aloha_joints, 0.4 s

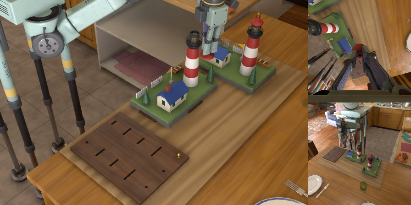R joints -57 118 77 60 71 114 -78, 750 222 332, 0 0 -100, 92 -38 0, 14. Torso joints 586. Base. Camera 1274 -616 996, -49 55 -68, 75 66 0
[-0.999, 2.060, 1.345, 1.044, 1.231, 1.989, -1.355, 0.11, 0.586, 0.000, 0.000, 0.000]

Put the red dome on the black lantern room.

[-1.009, 2.062, 1.339, 1.051, 1.228, 1.989, -1.356, 0.08, 0.586, -0.013, 0.008, 0.000]
